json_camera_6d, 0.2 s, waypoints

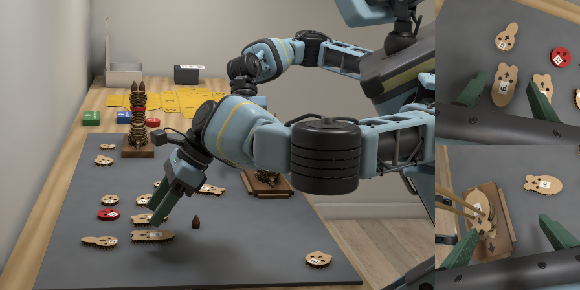R 68 -4 1417, -1 95 -31, -100 -3 -5, 97. L -121 128 1083, -57 81 14, -19 -30 93, 64. Base. Camera 515, 4 -95 -30
{"right": {"position": [0.068, -0.004, 1.417], "rotation": [0.058, -0.309, -0.949, -0.998, -0.026, -0.052], "gripper": 0.097}, "left": {"position": [-0.121, 0.128, 1.083], "rotation": [-0.799, -0.505, -0.327, -0.194, -0.298, 0.935], "gripper": 0.064}, "base": [0.000, 0.000, 0.000]}

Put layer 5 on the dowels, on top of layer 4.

{"right": {"position": [0.019, 0.008, 1.394], "rotation": [-0.105, -0.184, -0.977, -0.989, -0.083, 0.122], "gripper": 0.110}, "left": {"position": [-0.121, 0.129, 1.082], "rotation": [-0.799, -0.504, -0.327, -0.194, -0.299, 0.934], "gripper": 0.064}, "base": [0.000, 0.000, 0.000]}
